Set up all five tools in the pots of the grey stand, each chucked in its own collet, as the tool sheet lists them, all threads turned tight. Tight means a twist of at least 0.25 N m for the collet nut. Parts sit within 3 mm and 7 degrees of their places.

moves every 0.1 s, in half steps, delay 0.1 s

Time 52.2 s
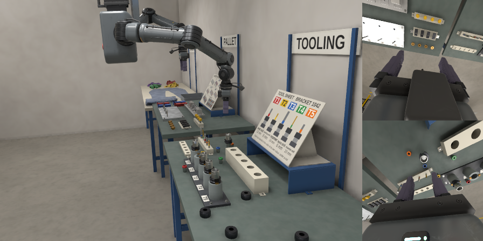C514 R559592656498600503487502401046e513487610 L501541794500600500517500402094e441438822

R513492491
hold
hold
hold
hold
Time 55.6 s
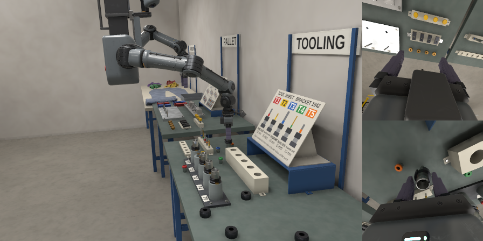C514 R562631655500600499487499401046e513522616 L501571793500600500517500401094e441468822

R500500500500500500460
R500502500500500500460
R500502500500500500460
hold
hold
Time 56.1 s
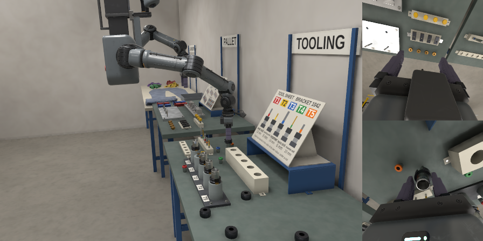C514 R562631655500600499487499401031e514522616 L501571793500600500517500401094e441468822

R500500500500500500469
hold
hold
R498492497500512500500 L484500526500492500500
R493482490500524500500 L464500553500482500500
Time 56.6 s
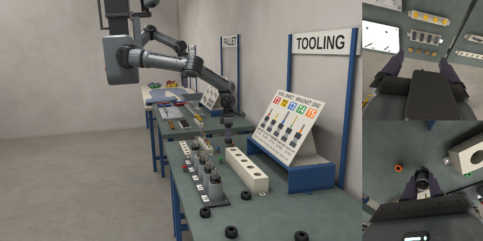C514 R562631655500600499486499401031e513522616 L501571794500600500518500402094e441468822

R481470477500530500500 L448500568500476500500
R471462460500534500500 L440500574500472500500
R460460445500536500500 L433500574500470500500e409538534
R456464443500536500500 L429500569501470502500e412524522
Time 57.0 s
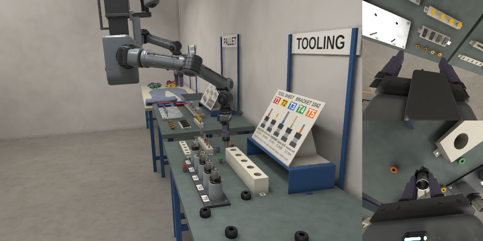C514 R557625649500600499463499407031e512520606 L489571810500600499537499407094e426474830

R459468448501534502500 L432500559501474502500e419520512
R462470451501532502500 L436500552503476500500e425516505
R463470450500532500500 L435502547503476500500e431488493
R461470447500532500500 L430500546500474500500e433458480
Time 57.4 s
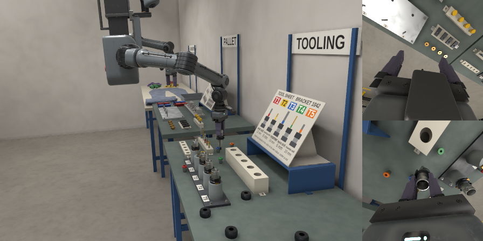C514 R546618635500600499437500422031e503516586 L473571823500600500556500417094e403479833

R458468446500534500500 L423500547500472500500e432452471
R456466443500536500500 L416500544501470502500e429462470
R454466440500536500500 L411500538501470502500e429468467
R454468440500536500500 L412500532500472500500
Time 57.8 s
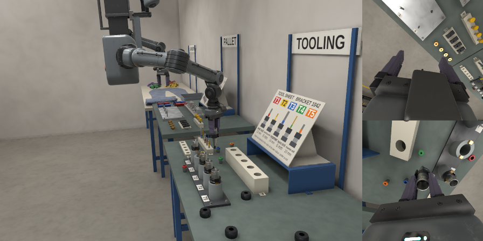C514 R536611623501600500419500442031e492512572 L454571833500600500573500432094e388470826

R454470440498536501500 L410502526500472500500
R454470440501538502500 L409500522500470500500
R452472438501538502500 L410500516500470500500
R451478437500536500500 L408500510498470501500
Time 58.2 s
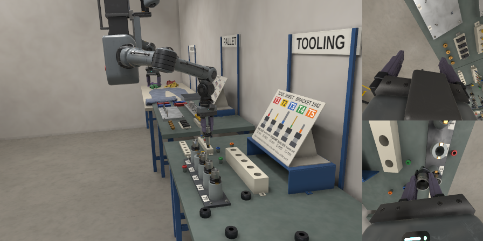C514 R526605609500600500406500467031e478510561 L434571838501600500587500450094e374463816

R456484440500536500500 L410500506501472502500
R459496448500536500500 L412498502501472502500
R469506461498534501500 L419500497500472500500e444500454
R484512477498526501500 L439500495500480500500e448514466
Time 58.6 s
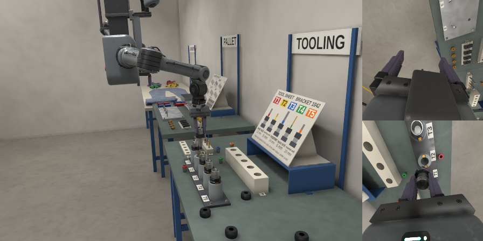C514 R518604599500600500400500491031e467510554 L417571838500600500595500468094e366459807

R497510492500516500500 L464500494500488500500e469510478
R502504499 L483500497e490502490
R502500499500502500500
hold
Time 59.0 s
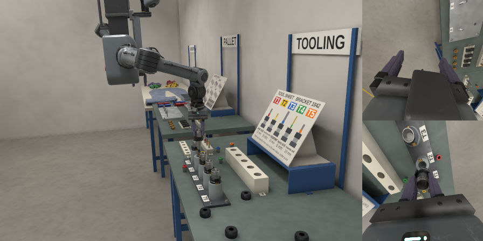C514 R516606597500600499400500501031e465510553 L410571838500600500597500475094e358461802

hold
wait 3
L503500500
hold
L502500499
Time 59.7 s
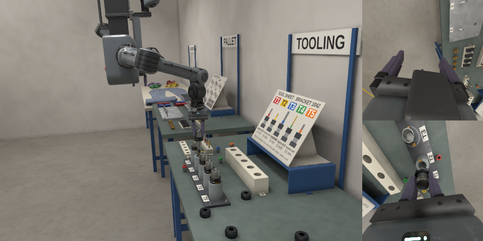C514 R516606597500600499400500501031e465510553 L410571838500600500597500475094e358461802

hold
hold
R500518500
R500542500
R500554500
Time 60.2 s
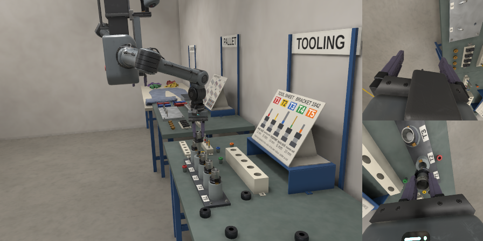C514 R516609597500600499400500502031e466511554 L410571837500600500597500475094e358461802

R502558499
R500552497
R499542498
R500530500
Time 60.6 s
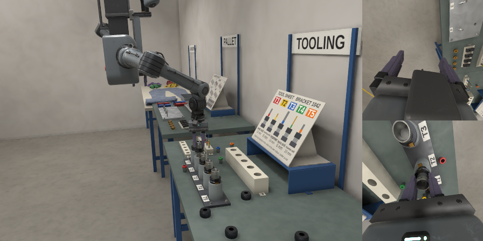C514 R516623597500600499400500502031e470515556 L410571838500600500597500475094e358461802

R501520502
R502512499
R500510500
R498512501
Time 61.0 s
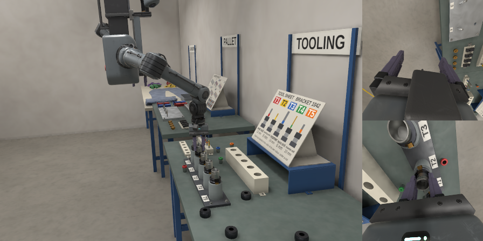C514 R516627597500600499400500502031e471516557 L410571837500600500597500475094e358461802

hold
R500500500
hold
R500502500500500500515
hold
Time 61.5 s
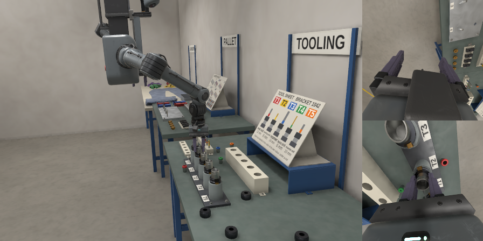C514 R516627597500600499400500501031e471516557 L410571837500600500597500475094e358461802

hold
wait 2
R500500500
hold
hold
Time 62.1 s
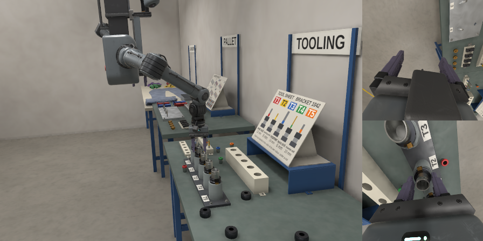C514 R516627597500600499400500502046e471516557 L410571837500600500597500475094e358461802

R500478500500510500500
R500458500500522500500
R502450503500528500500
R505452511500532500500
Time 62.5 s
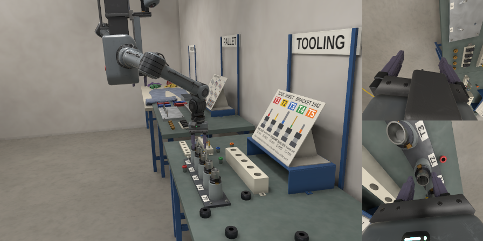C514 R517620597500600500401500515046e469514555 L410571837500600500597500475094e358461802

R516462533500536500500e523490511
R527476557500536500500e548492525
R538490576500536500500e565504539
R540502582500536500500
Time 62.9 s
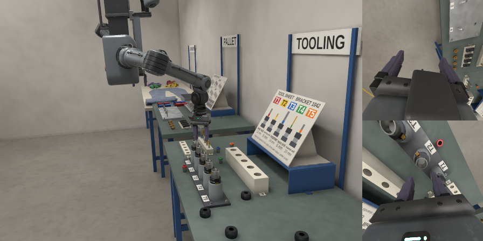C514 R522614608500600500409501542046e477513560 L410571837500600500597500475094e358461802

R541510584500534500500
R541512584500534500500
R540516585500536500500
R540520585500536500500
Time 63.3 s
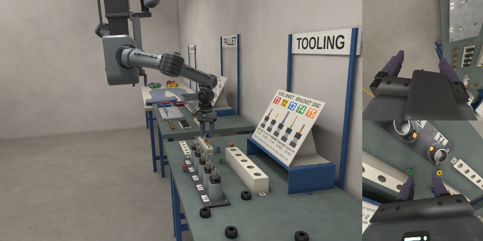C514 R531617627500600499424500565046e493518573 L410571837500600500597500475094e358461802

R541524584502534499500
R541528579502534499500e549522573
R539534578500536500500e545522579
R538540576500536500500
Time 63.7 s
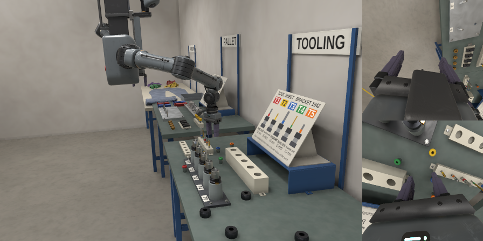C514 R539622643500600500441500581046e501522585 L410571837500600500597500475094e358461802

R531550566500534500500
R526558556500534497500 L500500500
R517560537500534497500
R510554520500534500500
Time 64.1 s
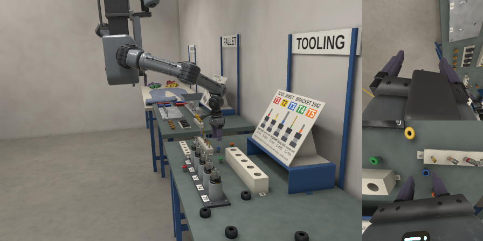C514 R546636657500600500468500595046e508532605 L410571838500600500597500475094e358461802

R506538508500528500500
R502522503502518499500
R500510500502508499500
hold
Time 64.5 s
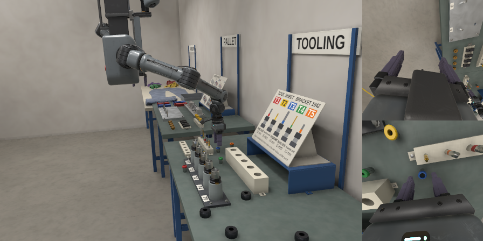C514 R547641659500600500483500598046e507536608 L410571837500600500597500475094e358461802

R500500500499500498500
hold
hold
hold
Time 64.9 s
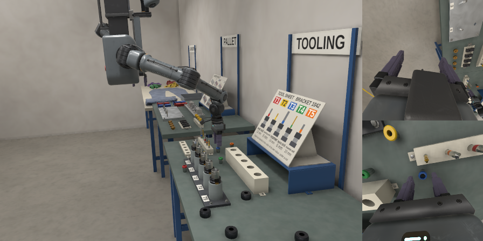C514 R546642659500600500483500598046e507536608 L410571838500600500597500475094e358461802

R503514500
R503530500
R500530500
R500518500
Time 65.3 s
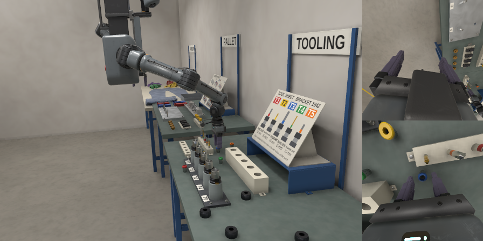C514 R547646659500600500482500598046e507538609 L410571838500600500597500475094e358461802

R500508500
hold
hold
R500500500500500500460
R500500500501500502460
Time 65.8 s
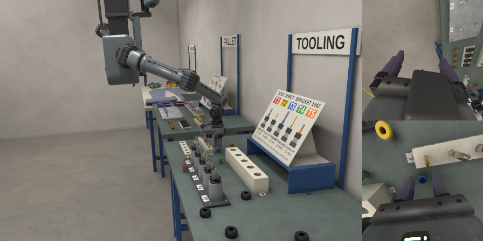C514 R547647659500600500483500598046e507539610 L410571838500600500597500475094e358461802

R500500500501500502460
R500500500500500500500
hold
R500500500500500500468
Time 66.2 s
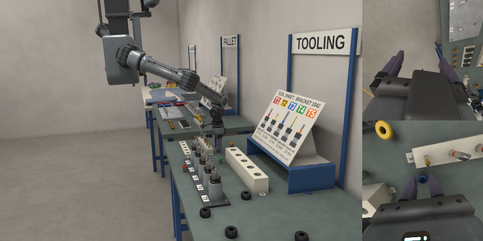C514 R547647659500600500483500598025e507539610 L410571838500600500597500475094e358461802

hold
hold
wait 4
R500476500
R500450500e507470482
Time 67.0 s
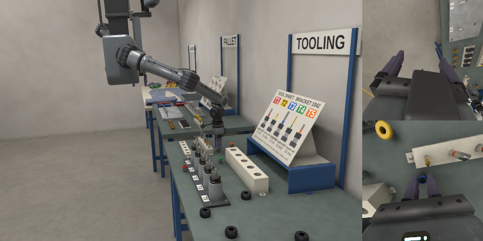C514 R547645659500600500483500598024e507539609 L410571838500600500597500475094e358461802

R502426493e509456471
R498418484
R494430468
R492452451
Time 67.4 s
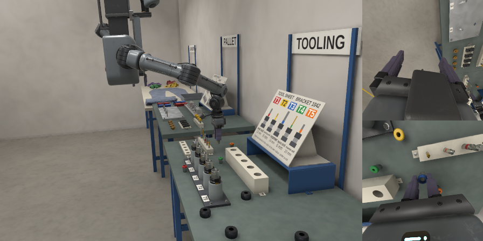C514 R547631656500600500482500598024e508531604 L410571838500600500597500475094e358461802

R488466432
R486472413
R485474402
R484474400e460468428
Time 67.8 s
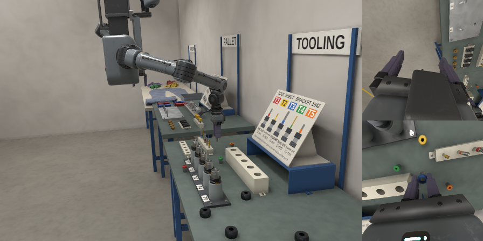C514 R543622637500600500483500598024e500525585 L410571837500600500597500475094e358461802

R483474401e455470431
R484474400e449476433
R480474398e448476439
R479472399
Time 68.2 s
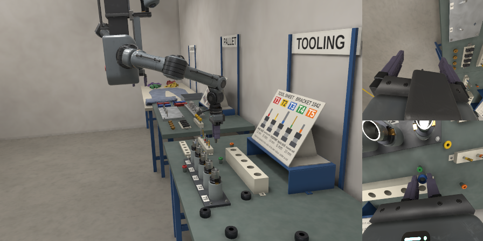C514 R540617615500600500482500598024e489519570 L410571837500600500597500475094e358461802

R474474403
R468476405
R462476407
R456476409
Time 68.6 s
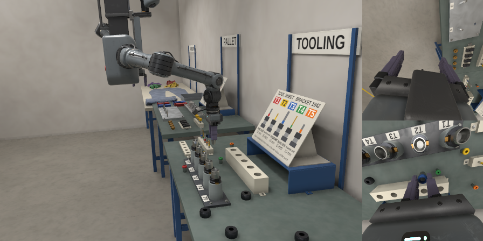C514 R534611596500600500482500598024e479515561 L410571838500600500597500475094e358461802

R454478413
R454482420
R462494434
R472508451
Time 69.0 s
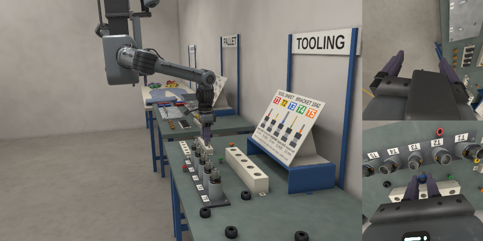C514 R524607577500600500483500598024e463511552 L410571837500600500597500475094e358461802

R484516475
R493516490
R499510496
R502504499
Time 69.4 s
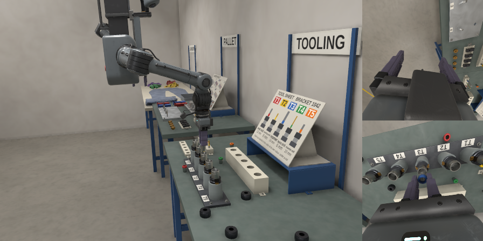C514 R521610572500600500482500598024e458511551 L410571838500600500597500475094e358461802

hold
hold
hold
R500514500
R500526500
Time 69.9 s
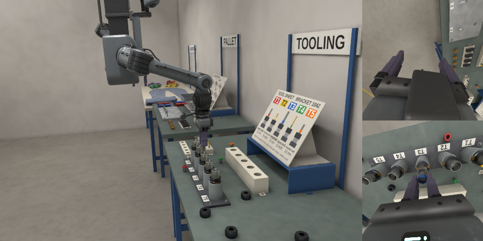C514 R521611572500600500483500598024e458511551 L410571837500600500597500475094e358461802

R500532500
R500532500
R500526500
R500518500
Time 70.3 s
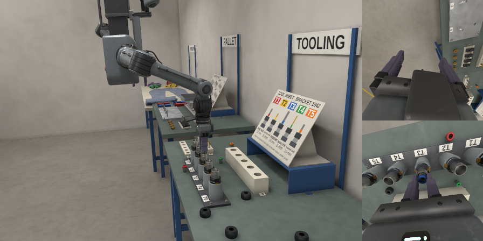C514 R521618572500600500483500598024e460513552 L410571838500600500597500475094e358461802

R500512500
R500508500
R502504499
hold
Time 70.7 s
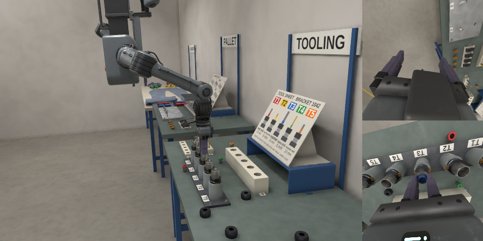C514 R521620572500600500482500598024e461513552 L410571837500600500597500475094e358461802

hold
R500502500500500500515
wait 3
R500502500
hold
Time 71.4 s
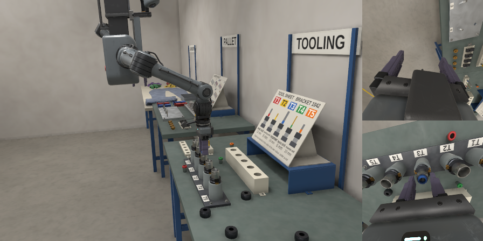C514 R521621572500600500482500598039e461513552 L410571838500600500597500475094e358461802

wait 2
R500480500
R502460503500500500506
R509464519
R518480539
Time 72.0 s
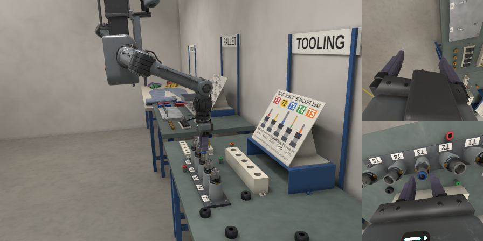C514 R521615573500600500483500598039e460512551 L410571837500600500597500475094e358461802

R532498564
R540514582e567512530
R543522593
R546520593
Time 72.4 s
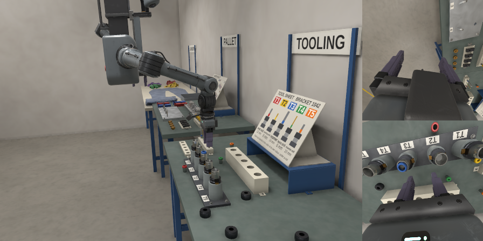C514 R530616591500600500482500598045e473515558 L410571838500600500597500475094e358461802

R544522591
R544522591
R543524593
R543522593
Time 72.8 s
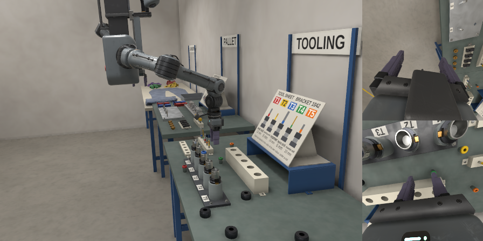C514 R539621611499600500482500598045e488520570 L410571837500600500597500475094e358461802

R546522593
R544522591e558518576
R544522591e555516582
R546522593e548518586
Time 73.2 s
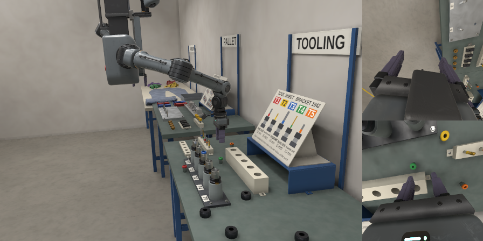C514 R549626631499600500482500598045e501525587 L410571838500600500597500475094e358461802

R546522593
R544522591499500498500
R544522591
R543522593
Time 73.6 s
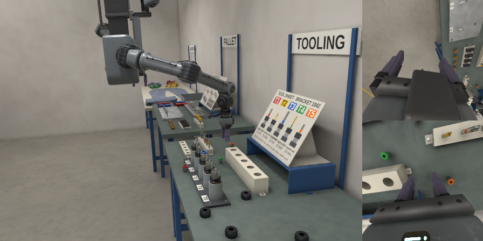C514 R559631652500600500483500598045e510530609 L410571837500600500597500475094e358461802

R543520590
R542522585
R533528570
R523534548e483520619
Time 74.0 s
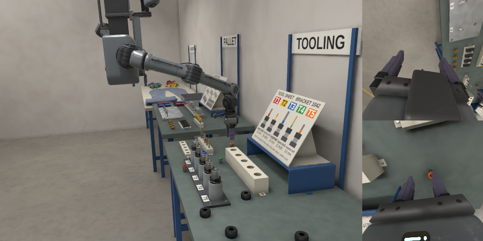C514 R568637670500600500482500598045e511535638 L410571838500600500597500475094e358461802

R512530523e481518586
R509518509e485514548
Re493508520
hold
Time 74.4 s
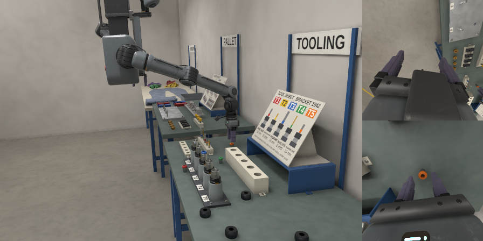C514 R570641674500600500482500598045e508538651 L410571837500600500597500475094e358461802

R502502499
hold
hold
hold
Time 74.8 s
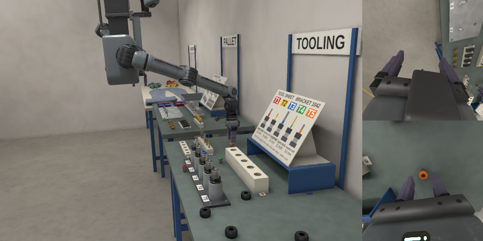C514 R570642674500600500483500598045e508538652 L410571838500600500597500475094e358461802

R498516501e490514517
R498530501e477528536
R498528504e480524527
R501516502e490512510
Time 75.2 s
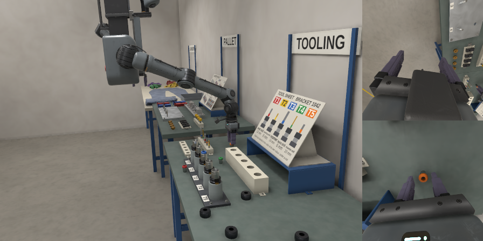C514 R569646674500600500483500598045e505541655 L410571838500600500597500475094e358461802

R502510499
hold
hold
R502500499500500500460
